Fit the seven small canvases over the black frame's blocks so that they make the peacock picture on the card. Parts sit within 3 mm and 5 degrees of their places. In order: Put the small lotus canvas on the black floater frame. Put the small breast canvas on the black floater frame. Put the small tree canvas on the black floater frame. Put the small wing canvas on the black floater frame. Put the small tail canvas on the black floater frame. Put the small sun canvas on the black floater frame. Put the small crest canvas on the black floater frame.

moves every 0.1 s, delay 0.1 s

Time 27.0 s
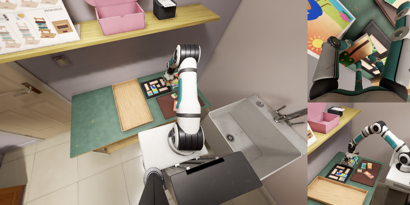C560 R537712437500599517402503483055t500464647i608465633m521529647r479529647l390465632e537579353

R479518523492488499500
R485515516493491500500
R492511508495495500500
R497505503
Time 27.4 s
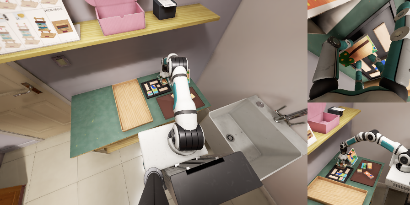C560 R528720446500600502406501465055t500464647i608465633m521529647r479529647l390465632e533601360

hold
R501499500
hold
hold
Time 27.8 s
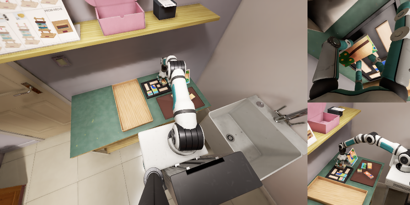C560 R527722447500600500407500463055t500464647i608465633m521529647r479529647l390465632e532605360

R500503499
R500507498499500501500
R500508498
R501508499500500500500
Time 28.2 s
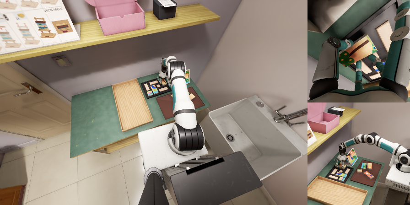C560 R527724447499600500407499463055t500464647i608465633m521529647r479529647l390465632e532607361

R500507500
R500506499
R500505499
R501504499
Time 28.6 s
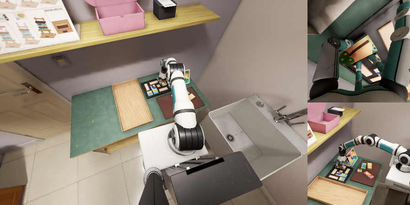C560 R527727447499600500407499463055t500464647i608465633m521529647r479529647l390465632e532610361

R501502499
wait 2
Rt500501500m500499500r500499500
R500498499t500499500m500499500r500499500
Rm500501500r500501500
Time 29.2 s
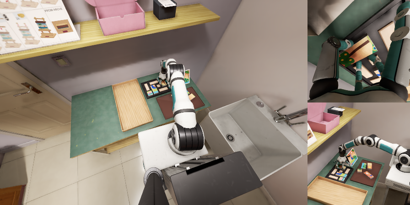C560 R527729447499600500407499463055t500464647i608465633m521529647r479529647l390465632e532611361

R500497499t500499500m501501500r499501500
R501495499t500499500
R501491499t500499500m501501500r499501500
R501485498502500500500t500498500m502502500r499502500
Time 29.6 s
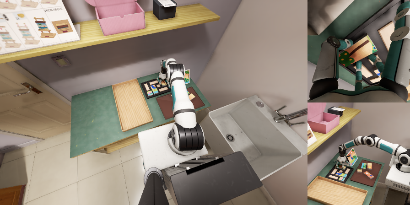C560 R527728447500600500407500463058t500463647i608465633m522530647r478530647l390465632e532610361

R502479495504499500500t500499500i503499498m501501500r500501500l498499498
R506477489508498500500t500497500i504499497m502503500r498503500
R511478482511497500500t500495500i504499497m503504500r497504500l497499497
R515480475512496500500i502499498
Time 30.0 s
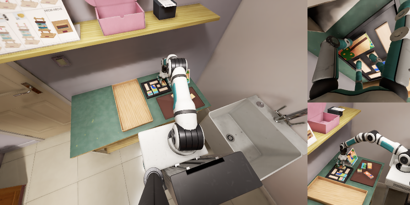C560 R528721445500600506407502462062t500461647i610464632m523531647r478532647l390464632e533598359

R519483468511495499500m502502499
R523486463510495498500t500499499i501499499l497499497
R526492457506494498500
R530499452501492497500
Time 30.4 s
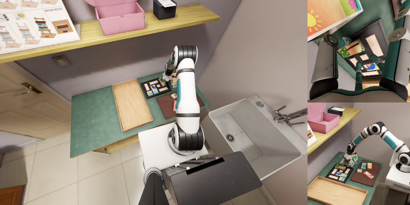C560 R535713434500597523410510457071t500456647i611464631m525535647r475535647l389464631e536576351

R532506451494491497500i501500499
R532510452487492498500
R528512458485493499500
R523513465486494499500
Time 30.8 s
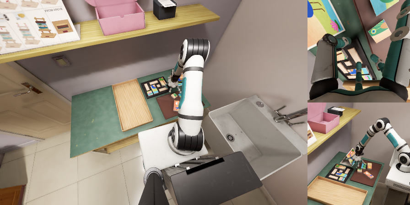C560 R547714416501598520416511447071t500456646i612463630m526535646r475535647l389464631e543568347

R515511476490496500500
R508507487493498500500
R503503494496499500500
hold
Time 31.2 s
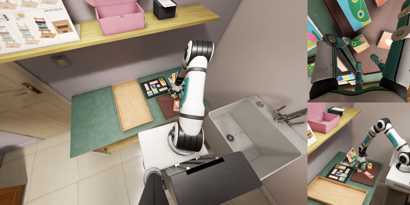C560 R555720403500600502420501439071t500456646i613463629m526535646r475535647l389464631e548571348

hold
R500506499
R500514499
R500519499500499500500
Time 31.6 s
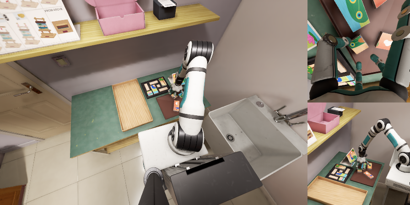C560 R556720402500600500421500439071t500456646i613463629m526535646r475535647l389464631e548572348

R500518500t500501500m499499500r501498499l498499498
R500514500t500504500m497497500r503495499
R500509499r503495500
R500505499t500504500m497497500l499500499
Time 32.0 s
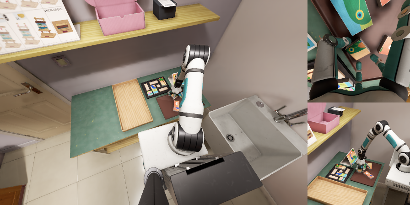C560 R555729402500600500421500438068t500457646i613463629m525534646r476534646l388464630e548578351

Rt500504500m497496500r502497500
Rt500504500r503496500
Rt500504500m498496500r503496500
Rt500504500m498496500r503496500
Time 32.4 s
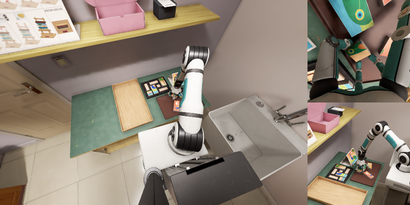C560 R555730402500600500421500439059t500462646i613463629m522530646r478530647l388464630e548579352

Rt500499500m497496500r500500499
Rt500502499i499500501m499499499r501498499l499500499
R500499499i497501502m500500499l501500500
Ri497501503
hold
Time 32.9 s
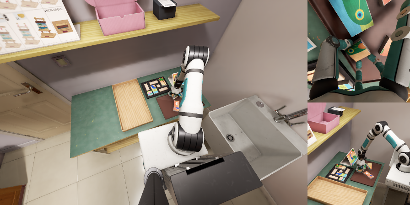C560 R555730402500600500421500439055t500463646i611464631m520529646r480528646l391465632e548579352

R500498499i497501502m500499500l498499499
R500495499i499500501
R500490499
R500483500501501500500i499500501l500500499
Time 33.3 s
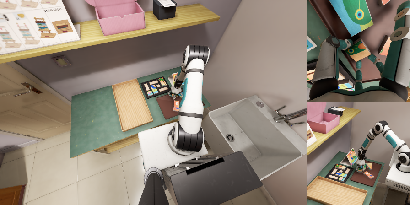C560 R555730402500600500421500439055t500463646i608465633m521529646r480528646l392465633e548578352

R499477500501502500500i499500500l502501502
R494474504503508500500
R489473508505514500500
R482475513507522501500i499501501
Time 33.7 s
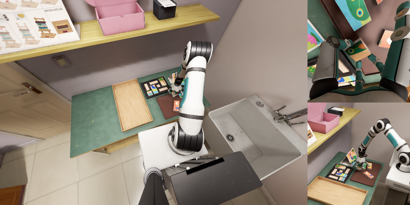C560 R554720404500600504416502445055t500463646i608465633m521529646r480528646l392465634e547572348

R477478518508529502500
R474486520509532504500l499500499
R474493521510533506500
R474497521510534508500
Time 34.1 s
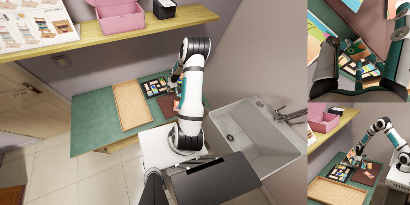C560 R544712412501599516401503485055t500463646i607465634m521529646r480528646l393465634e542566345

R474498522508534508500l501500500
R474499522505533509500
R474500522502533510500
R474502522497534510500
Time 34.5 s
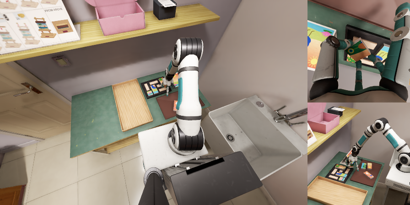C560 R533712422499597525406490534055t500463646i607466634m521529646r480528646l394466634e536568346

R474505522493533509500
R474510523491533507500
R475514523489533505500
R477516520489529503500
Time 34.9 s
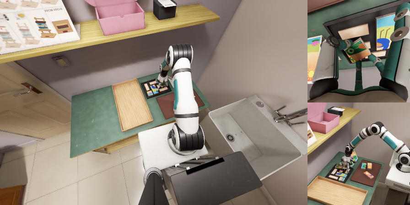C560 R521715432499599515436488575055t500463646i607466634m521529646r480528646l394465634e530577351

R482515516490524502500
R489512510493516501500
R495508505495508500500
R499504501
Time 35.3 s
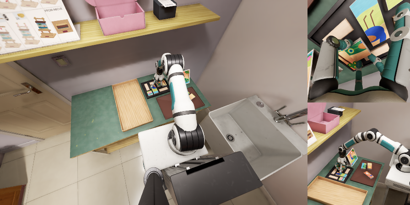C560 R514722437499600502462498592055t500463646i607466634m521529646r480528646l394465634e526593357

hold
R501499499500500500500
hold
hold
R500503500
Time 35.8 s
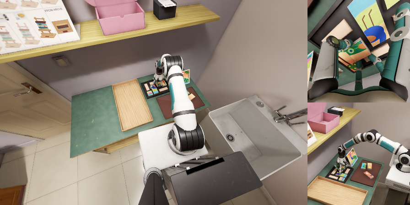C560 R514722438500600500463500593055t500463646i607466634m521529646r480528646l394465634e525596358

R500506500
R500508500
R501508500500499500500
R501508499
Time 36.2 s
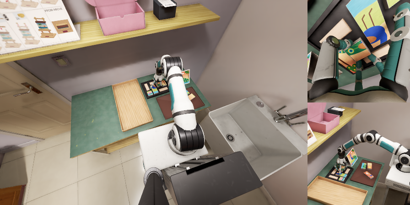C560 R514724438500600500463500593055t500463646i607466634m521529646r480528646l394465634e525599359

R501506499500500500500
R500505499
R500504499
R501502499
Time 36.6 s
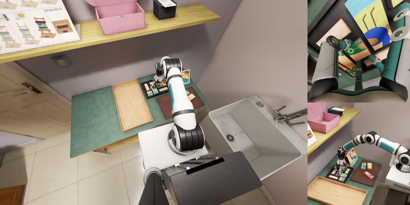C560 R514728438500600500462500593055t500463646i607466634m521529646r480528646l394465634e525601359

hold
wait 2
Rt500501500m500499500r500499500
R500498499t500499500m500499500r500499500
R500497499m500501500r500501500
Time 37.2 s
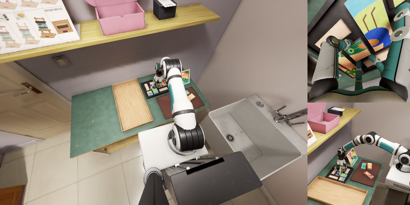C560 R514729438500600500462500593056t500463646i607466634m521529646r480528647l394465634e525602359

R500497499t500499500m501501500r499501500
R501495499t500499500m501502500
R501492499r499501500
R502485498502500500500i502499498m501501500r498502500l498499499
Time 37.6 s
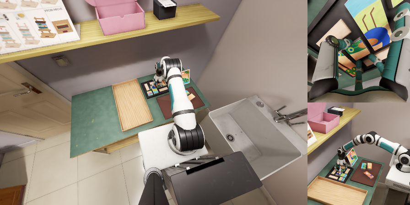C560 R514727438500600500462500593058t500461647i607466634m522530646r479529647l394465634e525601359

R505479496505500500500i504499497m501502500r498503500l496499497
R515474493510499501500t500499500i505498496m502502500r498503500l495498496
R528474487514498501500
R542477480516498500500i502499498m501501500
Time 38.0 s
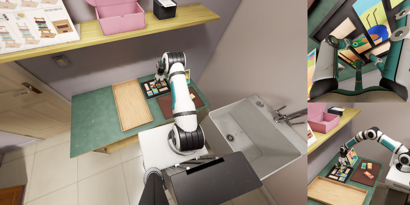C560 R518719436499599510462490592063t500461647i611464631m523532647r477532647l390464631e527589356

R551481475517497499500l498500499
R557488473514497497500l499500499
R559494472509497496500i502499498
R560500473501498496500i503499497
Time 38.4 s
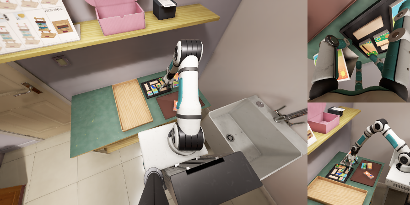C560 R540712427501595532457471586064t500460647i610464632m524532647r477532647l388464630e537571348

R561504474493498496500l497499497
R561508474487497497500
R560511475484497499500l496499496
R552513479484497501500l497499497
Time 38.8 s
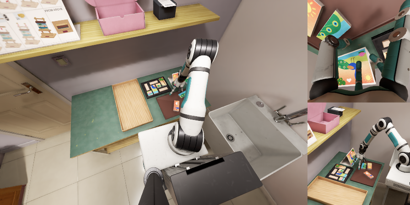C560 R566714416504598522452483586064t500460647i612464630m524532647r477532647l389464631e550568346

R543512482485498502500l497499497
R528510488489499502500
R514506494493499501500
R504503497496499500500l498499498
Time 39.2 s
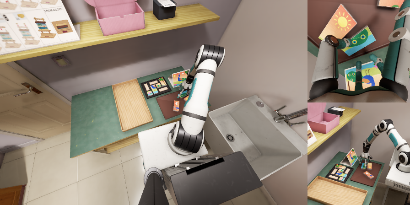C560 R581720409500600503450497587064t500460647i612464630m524532647r477532647l388464630e561576347

hold
hold
Rl500500499
hold
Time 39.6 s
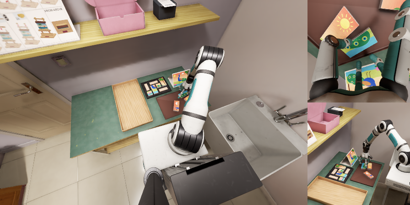C560 R582720409500600500450500586064t500460647i612464630m524532647r477532647l387463629e562578348

hold
Rl497499497
R499499499l496499496
Rl496499496
Rl496499496
hold
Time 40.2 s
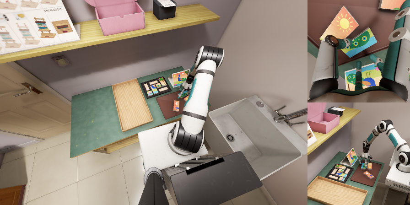C560 R582720409500600500450500586064t500460647i612464630m524532647r477532647l390464631e562578348

Rl496499496
R500502499
R500509499
R500515499
R500518499
R500517499t500503500i501500499m498498500r502497500l498499498
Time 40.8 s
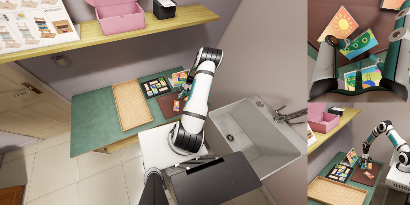C560 R582724409500600500450500586064t500460647i612464630m524532647r477532647l389464631e562580349

R500513499t500505500m497496500r503496500
R500507499r503496500
R500502500t500505500m497496500r503496500
Rt500501500m500499500r500499500
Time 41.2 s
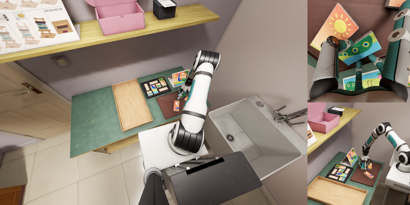C560 R582730409500600500450500586057t500464647i611464631m522530647r479530647l389464631e563585351

Rt500502499i501499499m499499499r500499499l499500499
Rl501500500
R499498499i499500500
R499493499m500499500
R499487499500501500500
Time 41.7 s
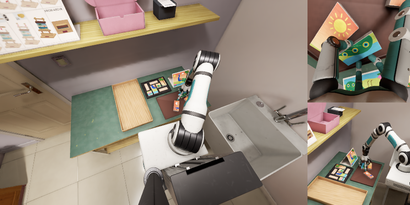C560 R582730409500600500450500586056t500464646i611464631m521529646r479529646l392465634e563585351

R500480499501502500500i498501502l497499497
R498474499503505500500
R493472500505511499500
R488473501507519499500
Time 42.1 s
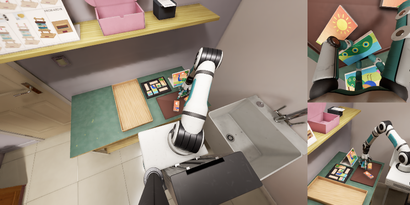C560 R581722409500600502453498588056t500464646i608465633m521530647r479529646l394466636e562579348

R484476503508527500500
R481482504510532502500
R479490504510534503500
R479495504509535505500
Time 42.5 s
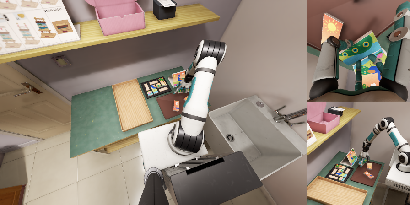C560 R576713410503599512482489598056t500464646i607465634m521530647r479529646l395466636e557568344

R479498505508535506500
R480499505507535508500
R480499504505535509500
R480499505503535510500
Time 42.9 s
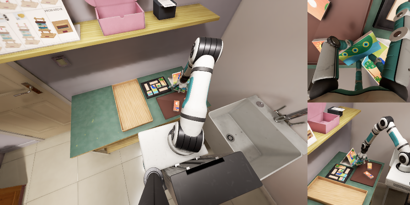C560 R566712413505597523539477589056t500464646i607465634m521530647r479529646l395466636e552566343

R479499505502535510500
R480499505502535510500
R480499505502535510500
R480499505502535510500
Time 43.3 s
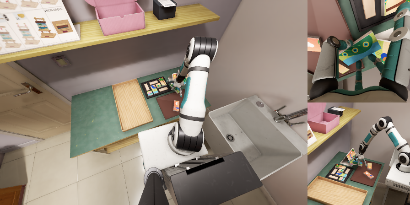C560 R558712416504597525581483556056t500464646i607465634m521530647r479529646l395466636e547566344

R479499505502534510500
R480499505502534511500
R480499505502535511500
R480499505501535511500
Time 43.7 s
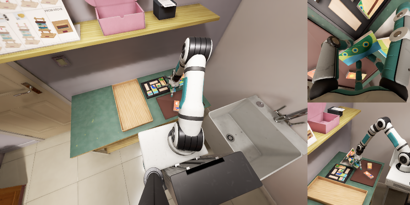C560 R549712418502597526600496508056t500464646i607465634m521530647r479529646l395466636e543567345

R479499505499534510500
R480500505496535510500
R480503506494535509500
R480507506492535508500
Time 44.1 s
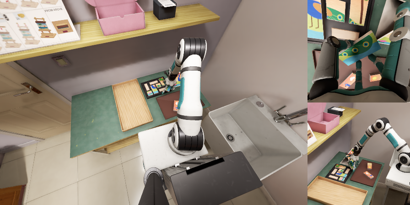C560 R540712421501597524590510458056t500464646i607465634m521530647r479529646l395466636e539568347

R480512506490535507500
R482515505490533505500
R484516504490529503500
R488513503492521501500
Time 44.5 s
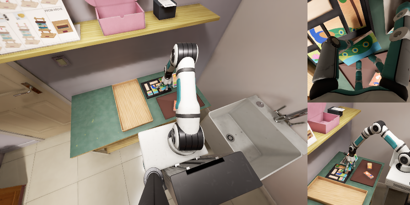C560 R531717423500600510557508418056t500464646i607465634m521530647r479529646l395466636e534576351

R494510502494512500500
R498506500497506500500
R500502499
hold
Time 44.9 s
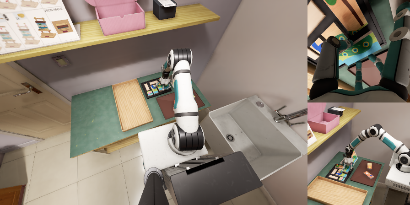C560 R528722424500600500537500407056t500464646i607465634m521530647r479529646l395466636e532584355

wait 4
R501499499
hold
hold
R501503500499500500500
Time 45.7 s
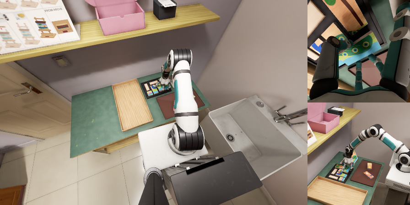C560 R528722424500600501537501407056t500464646i607465634m521530647r479529646l395466636e532584355

R501507500499499499500
R501509499
R501507499
R501506499
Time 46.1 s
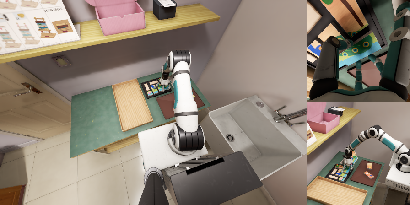C560 R528725424501600499538499407056t500464646i607465634m521530647r479529646l395466636e532587356

R501507499
R500506499
R500504499
R500501500
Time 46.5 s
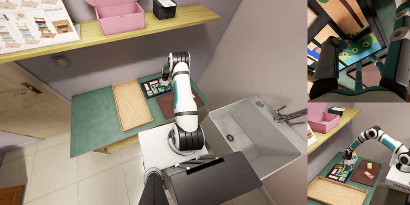C560 R528728424501600499538499407056t500464646i607465634m521530647r479529646l395466636e532589357

R501500500
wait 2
Rt500501500r501499500l497499497
R500498499m500499500l499500499
Rt500499500m500501500r500501500l499500500
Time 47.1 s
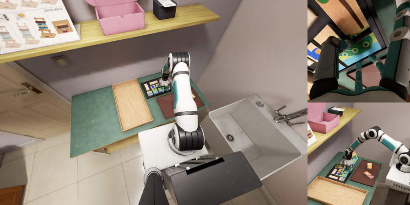C560 R528729424501600500538499407056t500464647i607465634m521530647r479529646l395466636e532589357

R501497499m501501500r499501500
R501493499t500499500
R501488499t500499500m501501500r499501500
R502480498502500500500i502499498l496499497
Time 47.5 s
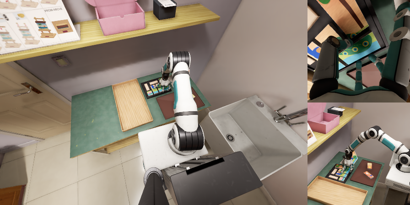C560 R528727424501600500538499407059t500463647i607465634m522531647r478530646l395466636e532588356

R505472496504499500500t500498500i504499497r499501500l495498496
R515466492509498500500t500495500i505499496m503503500r497504500l494498495
R527466487513498500500t500495500i504499497m503504500r497504500
R542469480514496499500t500496500l497499497
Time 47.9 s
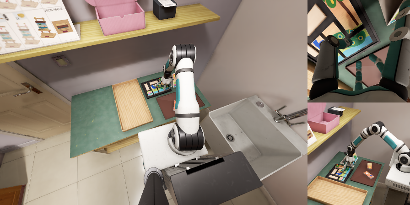C560 R533715422501600509539508408064t500460647i611464631m523532647r477532647l390464632e534577351

R553475476514495498500
R558484473511495496500i501499499r499501500
R560493473506495495500l498499498
R560502474499495495500
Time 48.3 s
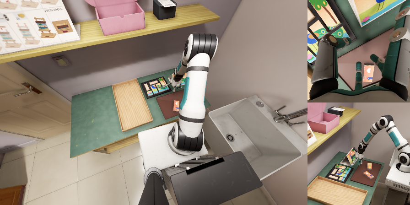C560 R555706413504596528546523414070t500457647i612464630m525535647r475535647l389464631e544561341

R561508475494495496500i501500499
R561515474489495498500l499500499
R559520475486495500500
R551523478486495502500
